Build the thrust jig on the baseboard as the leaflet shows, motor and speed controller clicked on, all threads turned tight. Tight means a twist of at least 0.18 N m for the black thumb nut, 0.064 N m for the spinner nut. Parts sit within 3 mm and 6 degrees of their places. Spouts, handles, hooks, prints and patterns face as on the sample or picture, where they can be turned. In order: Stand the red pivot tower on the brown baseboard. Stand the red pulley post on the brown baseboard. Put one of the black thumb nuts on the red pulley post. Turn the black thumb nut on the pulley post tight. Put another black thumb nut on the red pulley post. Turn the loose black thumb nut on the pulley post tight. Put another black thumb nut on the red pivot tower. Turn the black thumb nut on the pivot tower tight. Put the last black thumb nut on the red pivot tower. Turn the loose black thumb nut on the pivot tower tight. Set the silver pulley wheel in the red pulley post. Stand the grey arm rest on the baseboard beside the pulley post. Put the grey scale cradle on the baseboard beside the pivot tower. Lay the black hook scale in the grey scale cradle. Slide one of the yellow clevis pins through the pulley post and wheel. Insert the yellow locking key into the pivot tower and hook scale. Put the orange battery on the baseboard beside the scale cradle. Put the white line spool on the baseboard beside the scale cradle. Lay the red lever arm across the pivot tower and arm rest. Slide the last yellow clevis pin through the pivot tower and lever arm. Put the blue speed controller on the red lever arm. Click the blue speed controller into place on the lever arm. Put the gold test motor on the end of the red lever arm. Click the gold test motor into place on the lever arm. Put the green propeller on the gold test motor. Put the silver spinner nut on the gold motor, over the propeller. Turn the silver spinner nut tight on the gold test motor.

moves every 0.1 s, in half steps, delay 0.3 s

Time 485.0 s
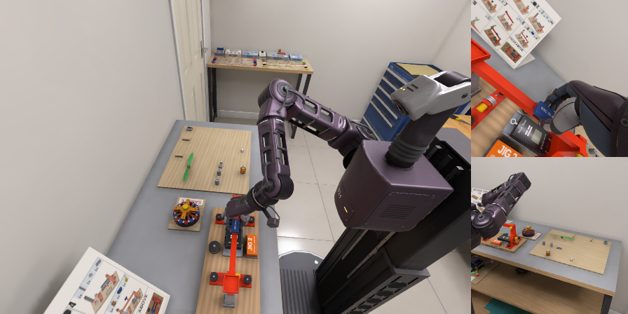C542 R506648339500600500400500508020t512524604i520556606m505557605r492533553l482533548e533573398

R503496497
Rr500500498l500500498
hold
R502496500
Rr500501498l500501499
hold
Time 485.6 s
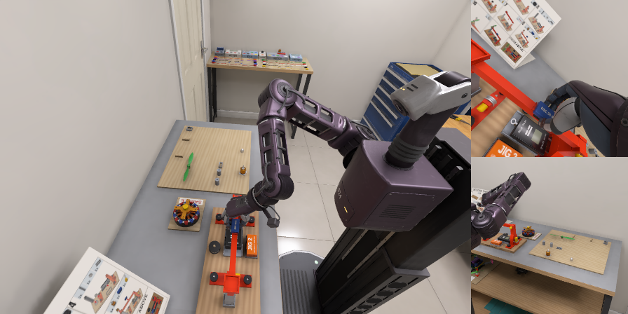C542 R507648338500600500400500508020t512524605i520556606m505557605r492533550l482533545e534573397

hold
hold
R503500497
R503502497
hold
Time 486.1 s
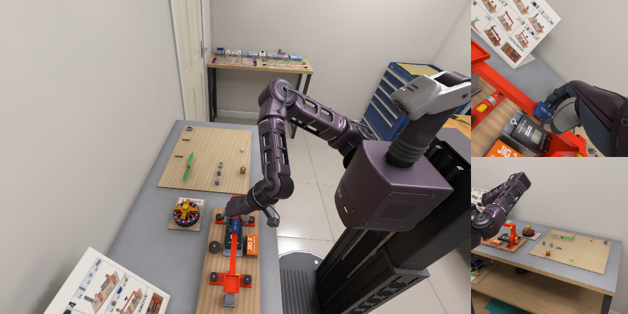C542 R506648339500600500400500508020t512524605i520556606m505557605r492534548l482534544e534573398

R504502499
R504502499
hold
hold
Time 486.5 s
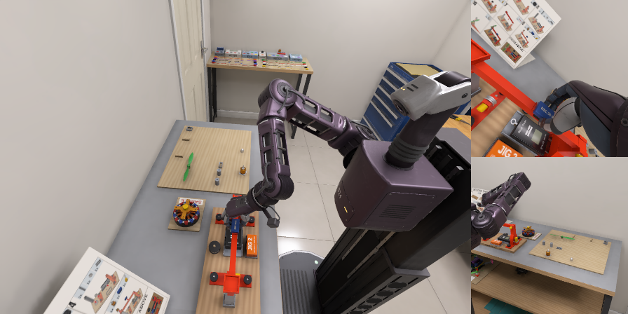C542 R507648338500600500400500508020t512524605i520556606m505557605r492534548l482534544e533573397

Rt500506498i500496499m500497499
Rt500499500i500499500m500499500
Rt500498500i500502500m500502500
Rt500496500i500504500m500504500
Rt500493500i500506500m500506500r500500502l500500501
R501500498t500494500i500505499m500505500l500499503
Rt500497500i500502499m500501500r500500504
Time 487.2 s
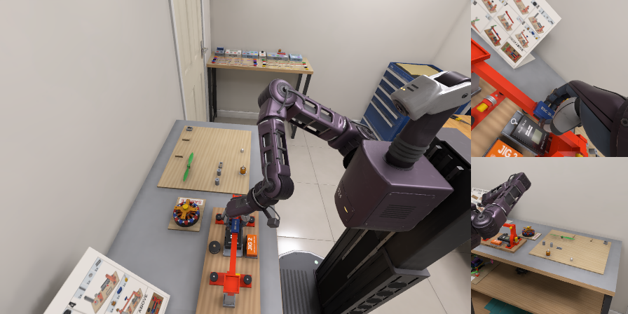C542 R507648339500600500400500508022t512523605i520558606m505558605r492534548l482534544e533573398

Ri500499500l500499504
hold
Rr500500502l500501502
Rl501500501
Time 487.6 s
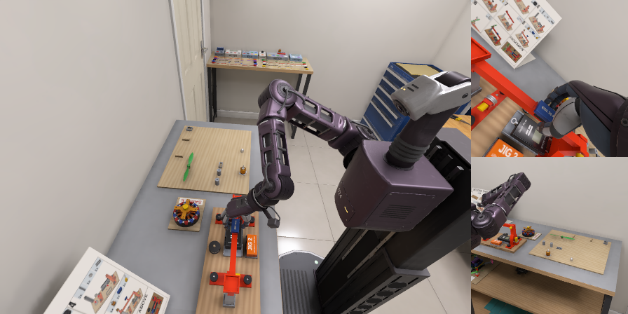C542 R507648338500600500400500508034t512517605i520563605m505563605r492534550l482533546e533573397

Rr500500502l501500501
Rr500500502
Rt501505500i500493500m500495500l500500501
hold
Rt500505500i500493499m500495500
Rt500504500i499498499m500495500
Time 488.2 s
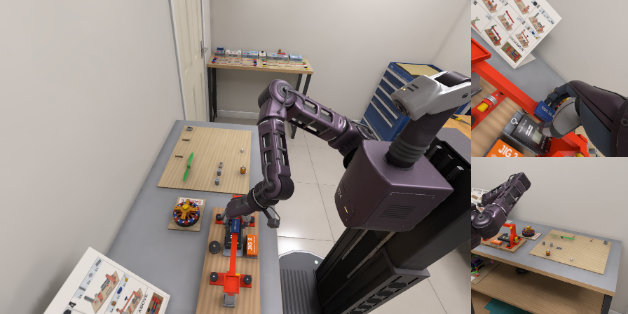C542 R507648338500600500400500508032t512517605i520562606m505562605r492534554l482533549e533573397

Rt500504500m501500500
Rt500501500i499497500m500499500
Rt500506498i499494499m500496498r500500499l500500499
Rt501511497i499491498m500492497r500500497l500500498
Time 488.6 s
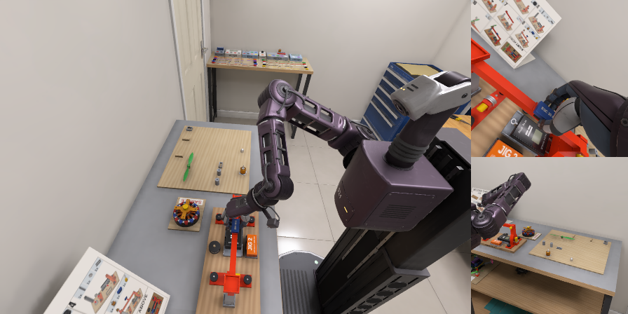C542 R506648338500600500400500508022t513522605i520557606m505557606r492534555l482533550e533573397

Rt501514496i499490497m500491497l501500498
Rt501513496l501501498
Rt501514496i499490497r500500498l501501498
Rr500500498
Rr500500498l500500498
hold
Rr500500498l500500498
hold
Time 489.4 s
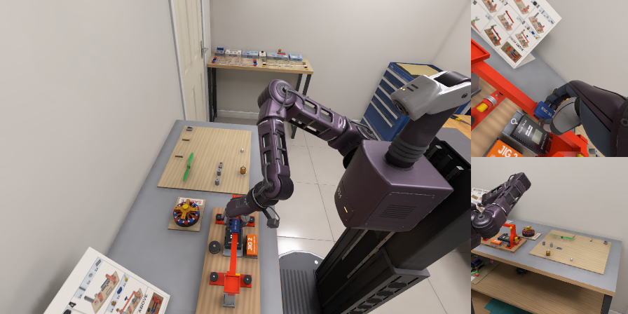C542 R507648338500600500400500508019t513524604i520555606m506556605r492534551l482534546e533573397

hold
Rr499501498l500501499
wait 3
R504496499r500501499l500501499
hold
R502494500
hold
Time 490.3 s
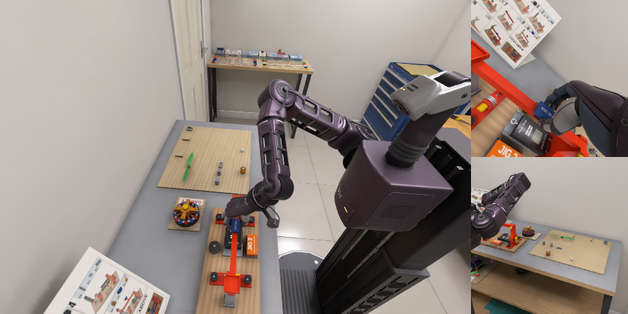C542 R507648338500600500400500508019t513524604i520555606m506556605r491535548l482535544e533573397

hold
R503498497
hold
hold
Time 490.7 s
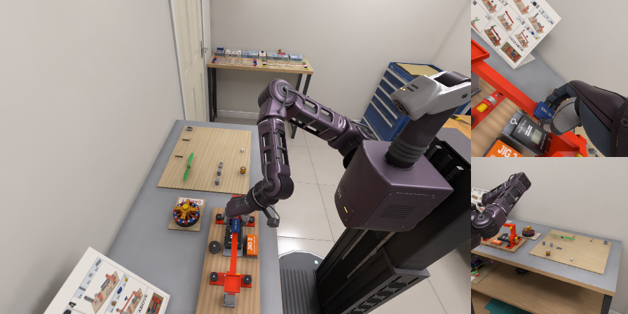C542 R507648339500600500400500508019t513524604i520555605m506556605r491535547l482535543e533573398

hold
R503502497e501494496
R504504499
hold
R501502498
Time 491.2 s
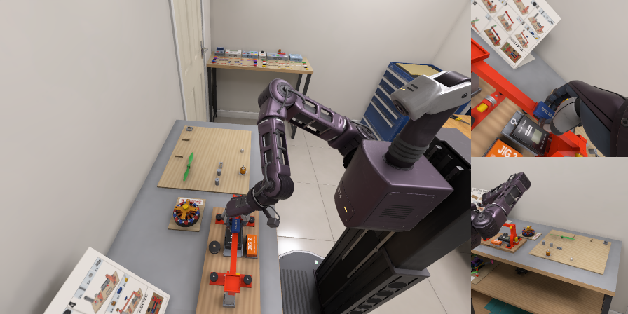C542 R507648338500600500400500508019t513524604i520555605m506556605r491535547l482535543e533573398

hold
hold
Rt501511497i499494498m499495498r500501500
Rt500504499i500498499m500498499r500501500
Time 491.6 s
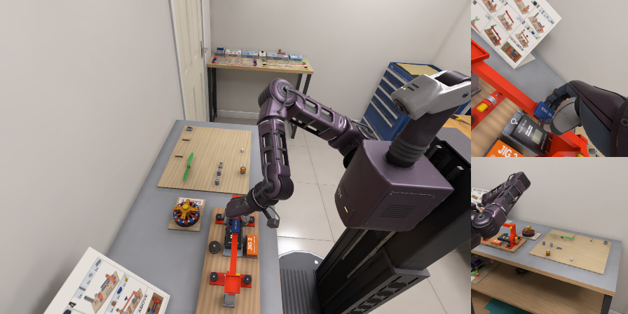C542 R506648338500600500400500508019t512524604i520555605m506556605r491535547l482535543e534573397

R504500499t500499500i500501500m500501500r500499500
Rt500497500i500503500m500503500r500499500
Rt500495500i500505500m500505500
R501500498t500494500i500505500m500505500r500499503l500498502
Rt500496500m500503500l500499502
Ri500501500r500499506l500499504
hold
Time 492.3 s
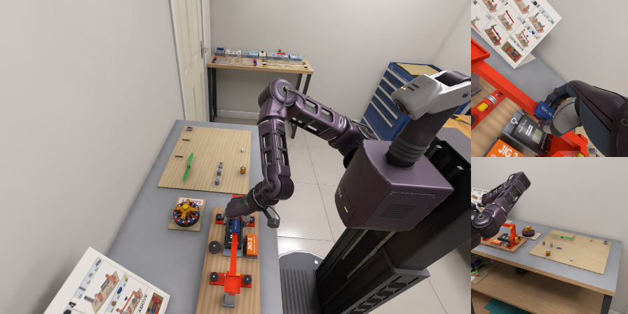C542 R507649339500600500400500508026t512521604i520559605m505559605r492535547l482536543e533573397

Rl501498503
Rr500500502l501499503
Rr500500502
hold
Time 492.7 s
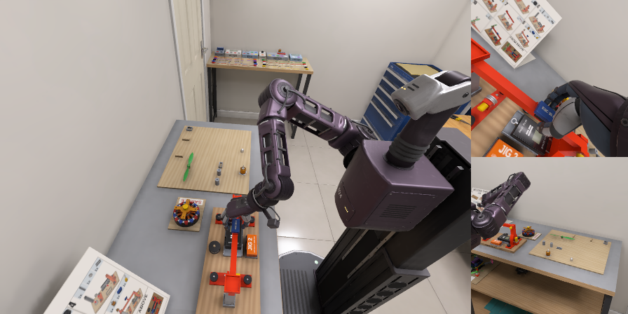C542 R507649338500600500400500508033t512517604i520562605m505562605r492534552l481534547e533573397

Rr500500501l500500501
R502490500t500495500i500505500m500505500
R500472502500498500500
R501460518500492500500
R501460545502480500500m500501500
R502466572502470500500
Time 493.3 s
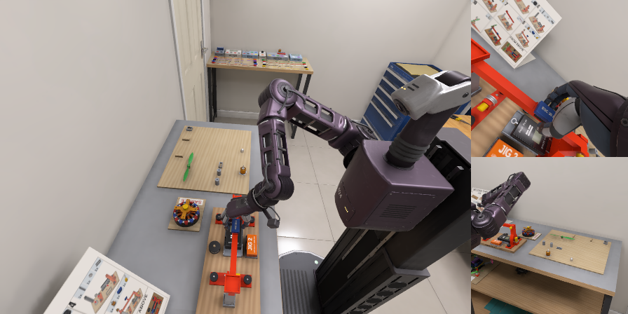C542 R507648338500600500400500508035t512516604i520563605m505563605r492534555l482533550e534572397

R500472589502464500500e544490619
R499482595500462500500e552502623
R499490595500460500500e559510621
R501498595502460500500e562524616
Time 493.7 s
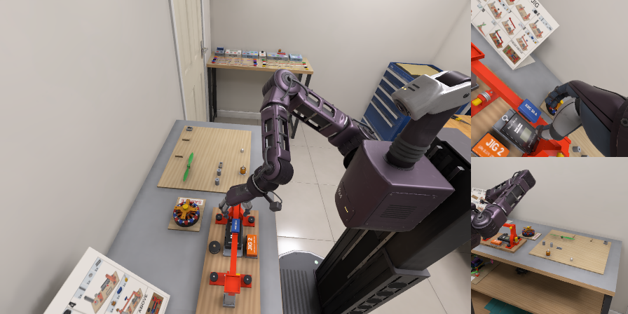C542 R507641346500600500400500496042t512512604i520567605m505567605r492534555l482533550e538569409

R503506594502460500500e566532607
R505514594502462500500
R507522593500462500500e569560594
R509528595500460500500e572576589
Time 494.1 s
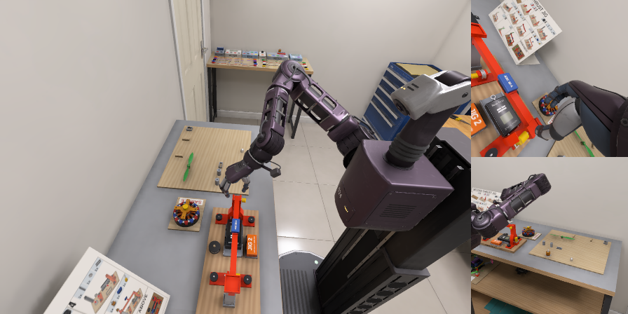C542 R506638365500600501405500470042t512512604i520567605m505567605r492534555l482533550e549571433

R510536597500460500500e573580578
R512540596500460502500
R515544593502460501500
R517548593502460500500
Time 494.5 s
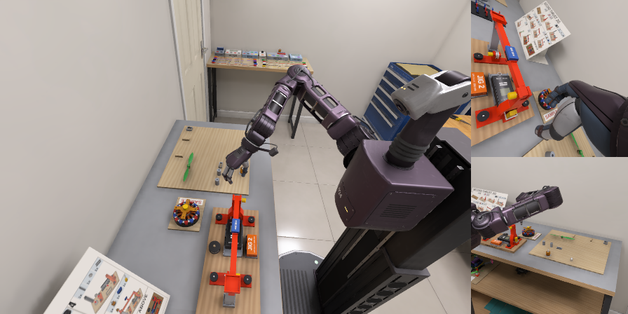C542 R507642384500600500416500446042t512512604i520567605m505567605r492534555l482533550e562582452

R520552594502458500500
R521554594500458500500
R523554593500460502500
R525554591502462501500
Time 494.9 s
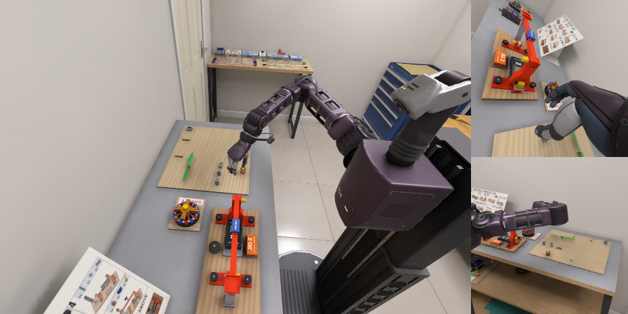C542 R510651403500600500433500426042t512512604i520567605m505567605r492534555l482533550e575594462

R526554588502462500500
R524550572502466500500
R516544548500476500500
R508532525502488501500
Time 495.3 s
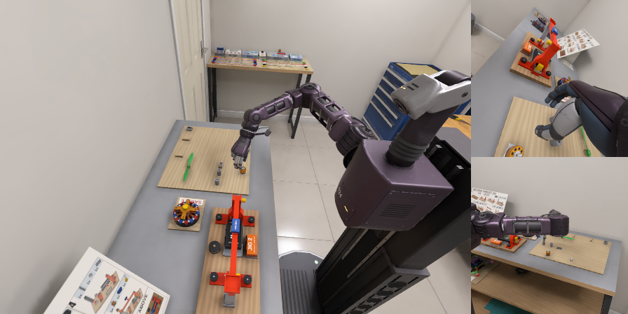C542 R514662422499600499455499411042t512512604i520567605m505567605r492534555l482533550e583602465

hold
hold
R501498498500500500500
hold
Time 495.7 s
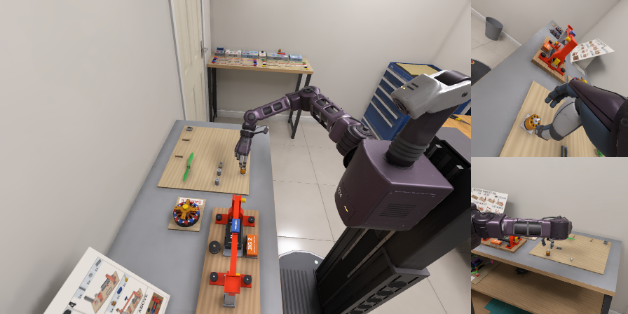C542 R518671433500600499470499404042t512512604i520567605m505567605r492534555l482533550e584605465

hold
hold
hold
hold
hold
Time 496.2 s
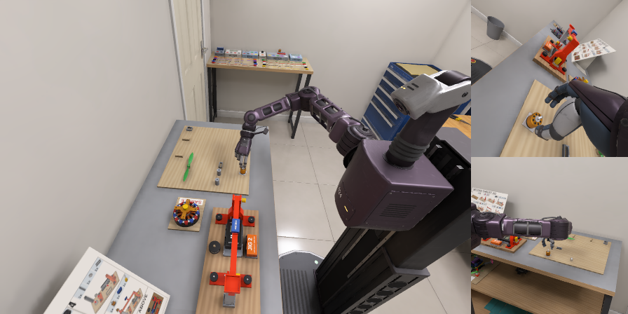C542 R518671434500600500471500404042t512512604i520567605m505567605r492534555l482533550e584606465

hold
R499498496
hold
R500500498
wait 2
R498514499
R496528499
R495538497500498498500e478504495
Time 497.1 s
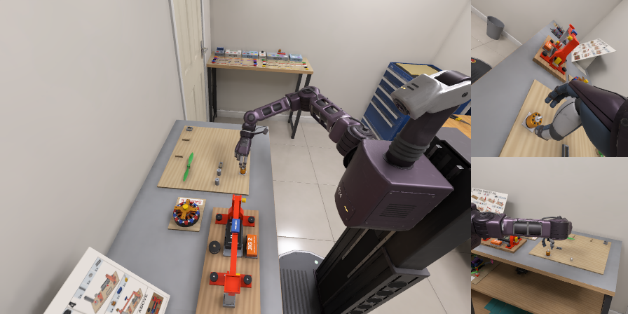C542 R518671434499600500471500404042t512512604i520567605m505567605r492534555l482533550e584606465

R497538497e480502495
R500536498
R501532498
R501520498
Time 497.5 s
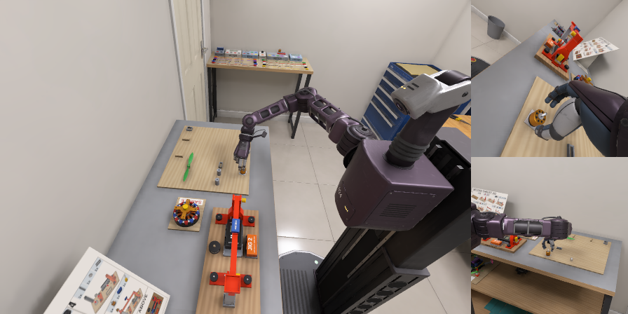C542 R517677434500600499471499404042t512512604i520567605m505567605r492534555l482533550e581606465

hold
hold
hold
Rt500505500i500495500m500495500
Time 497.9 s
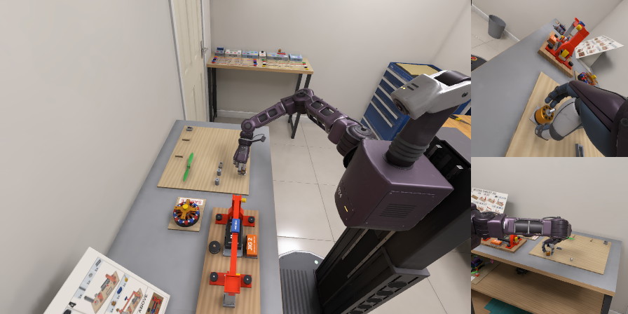C542 R517682434500600499472499404042t512512604i520567605m505567605r492534555l482533550e579608464

hold
Rt500505500i500495500m500495500
Rt500504500i500495500m500495500
Rt500504500i500495500m500495500
Rt500504500i500495500m500495500
Rt500504500i500495500m500495500
